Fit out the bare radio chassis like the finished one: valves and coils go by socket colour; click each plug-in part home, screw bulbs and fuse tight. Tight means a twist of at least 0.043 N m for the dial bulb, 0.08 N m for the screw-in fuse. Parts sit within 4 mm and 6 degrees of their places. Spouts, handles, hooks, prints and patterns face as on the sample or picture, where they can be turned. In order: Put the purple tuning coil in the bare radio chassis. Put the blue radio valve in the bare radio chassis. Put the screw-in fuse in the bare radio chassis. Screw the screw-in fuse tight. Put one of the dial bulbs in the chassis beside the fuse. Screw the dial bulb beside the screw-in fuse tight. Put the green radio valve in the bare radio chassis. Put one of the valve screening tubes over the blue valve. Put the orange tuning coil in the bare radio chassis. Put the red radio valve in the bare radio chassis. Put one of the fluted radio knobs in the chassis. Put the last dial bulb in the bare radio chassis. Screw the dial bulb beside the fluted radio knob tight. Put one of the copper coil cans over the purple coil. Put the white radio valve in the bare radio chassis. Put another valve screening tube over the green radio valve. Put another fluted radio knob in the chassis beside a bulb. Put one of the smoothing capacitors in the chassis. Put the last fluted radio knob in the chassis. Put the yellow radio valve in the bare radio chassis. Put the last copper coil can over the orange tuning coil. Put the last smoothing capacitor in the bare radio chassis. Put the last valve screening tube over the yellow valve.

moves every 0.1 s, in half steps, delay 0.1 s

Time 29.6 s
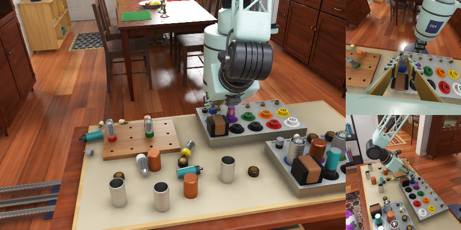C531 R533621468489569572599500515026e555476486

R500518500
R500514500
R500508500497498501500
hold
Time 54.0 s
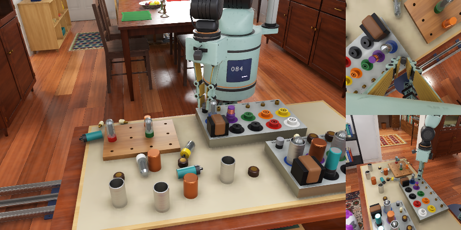C531 R528633490500600500422500562020e540437525

R500500500500580500500
R500500500501580498500
R500500500501580498500
R499500502500580500500
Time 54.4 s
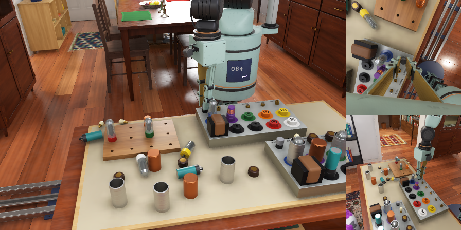C531 R528633489500600500472500596020e540437524

R499500502501580503500
R499500502502580501500
R499500502499580497500
R499500502499582497500
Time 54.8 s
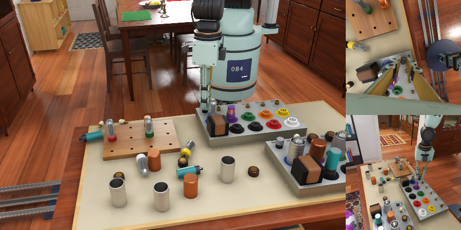C531 R528633489499600500532500595020e541437524

R499500502503582502500
R499500502505580503500
R501500503498580499500
R501500503496582495500
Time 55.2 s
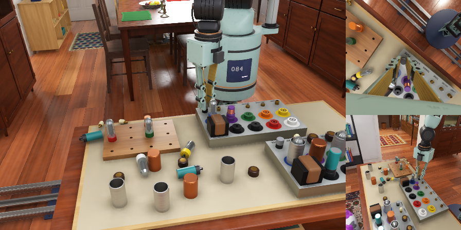C531 R528633489499600501581500558020e541437524

R501500503502582501500
R499502502508580502500
R501502503501580498500
R501502503497582498500
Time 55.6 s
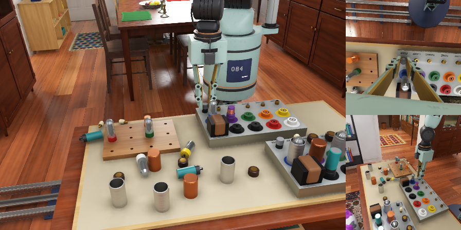C531 R528633489499600501600501500020e541437524

R501502503500582500500
R501502503503580499500
R501502503501582498500
R501502503500582500500
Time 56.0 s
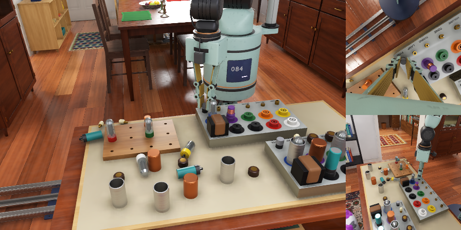C531 R527634489500600500581500442020e540437524

R502502501501580498500
R502502501501580498500
R502502501501582498500
R501502503500582500500
